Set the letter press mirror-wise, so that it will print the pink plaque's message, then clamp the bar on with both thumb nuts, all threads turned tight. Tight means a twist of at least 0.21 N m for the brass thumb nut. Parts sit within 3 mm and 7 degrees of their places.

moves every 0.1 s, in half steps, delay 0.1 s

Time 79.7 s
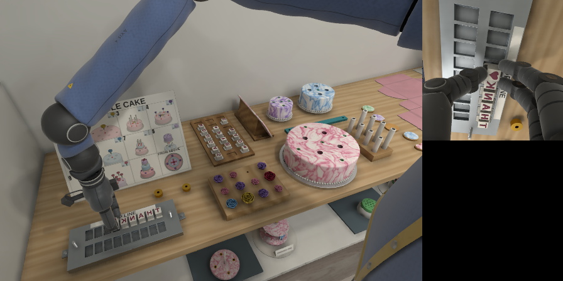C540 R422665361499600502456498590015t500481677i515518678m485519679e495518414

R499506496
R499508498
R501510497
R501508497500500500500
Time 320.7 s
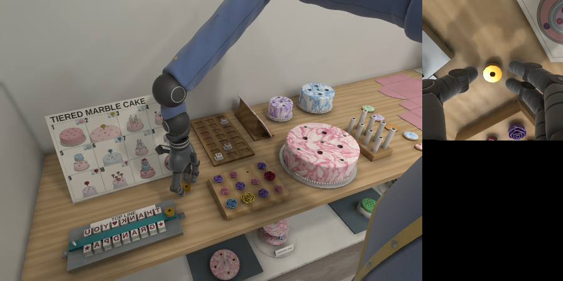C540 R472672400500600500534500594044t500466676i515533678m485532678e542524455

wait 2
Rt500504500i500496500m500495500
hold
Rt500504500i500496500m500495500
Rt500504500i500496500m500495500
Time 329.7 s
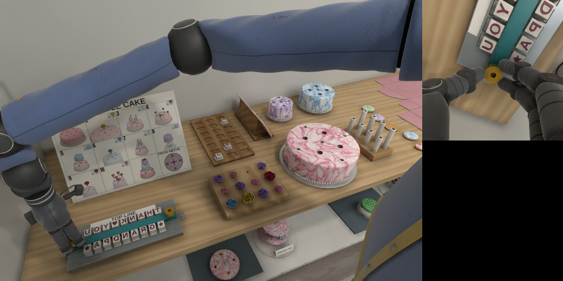C540 R398664346500600500559500419019t500477676i515518677m485519678e489555400

R498498494500604500500
R498498494500602500500e498522488
R498500494501600502500e498510492
R498498494501600502500e496504493
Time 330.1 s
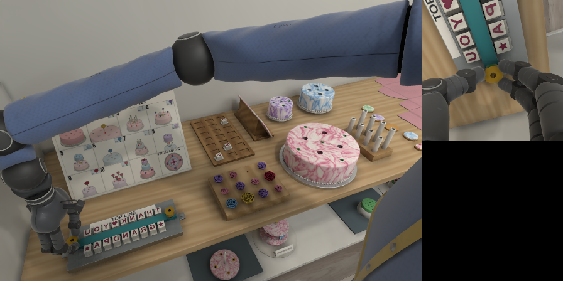C540 R398664346501600500489500401019t500477676i515518677m485519678e490561399

R498498494500600500500e495502491
R498500494500600500500i500493498m500489496e498504492
R498498494500600500500e498502494
R499498496498598501500e497500497
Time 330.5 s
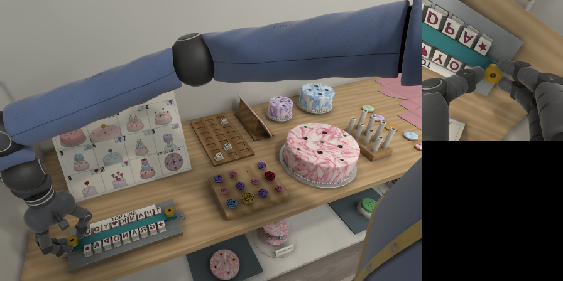C540 R398664345500600500425500434019t500477676i515517677m485519678e490562399

R499498496501598502500e499500496
R499498496501598502500e496500495
R498500494500600500500e501502496
R499498496498600501500e499506496
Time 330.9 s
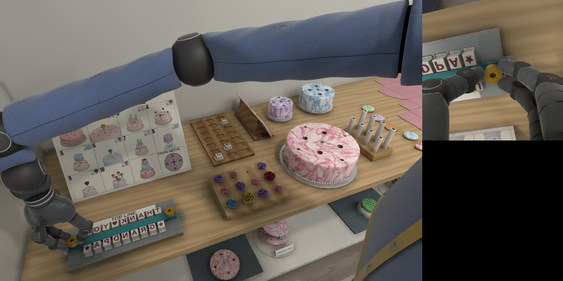C540 R398664345500600501400500499019t500477676i515517677m485519678e490561399

R499498496500594500500e498502494
R499500496500562500500
R499498496501524502500
hold
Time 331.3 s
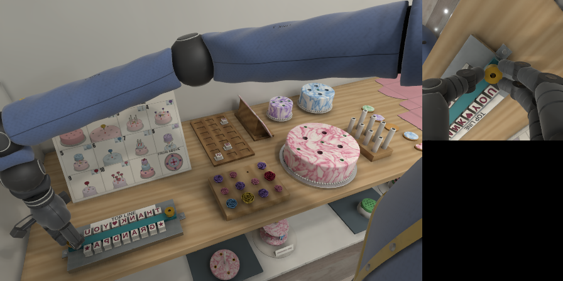C540 R398664345501600500418500558019t500477676i515517677m485519678e489562398

R499500496500500500500
hold
hold
R501498497500496500500t500510497i500495499m500491497e497490499
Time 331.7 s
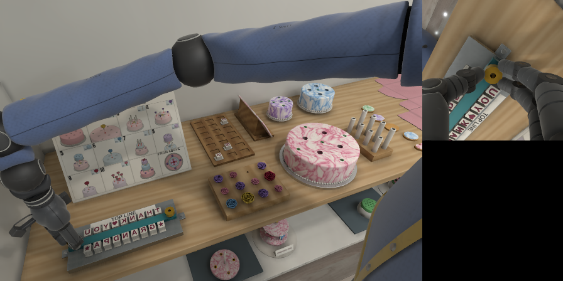C540 R398664345500600500420500560019t500477676i515517677m485519678e489562398

R502498499500494500500t500504499i500498500m500497499e496482501
R501498497500488500500t500499500i500501500m500501500
R501498497500478500500t500498500i500502500m500502500
R501500497500448500500t500497500i500503500m500503500
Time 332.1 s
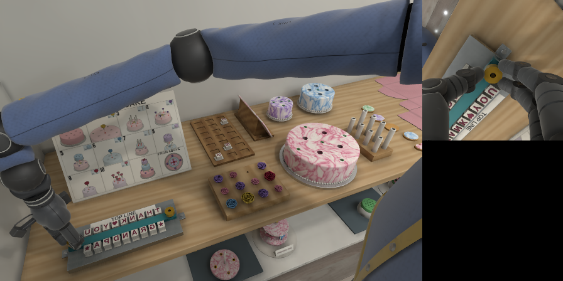C540 R398664345500600500417500556021t500476676i515518678m485520678e489559399

R502500499500418500500t500496500i500504500m500504500
R502498499500402500500
R499496498500398500500t500499500i500505500m500504500e490468495
R499496498500396500500i500504500m500503500
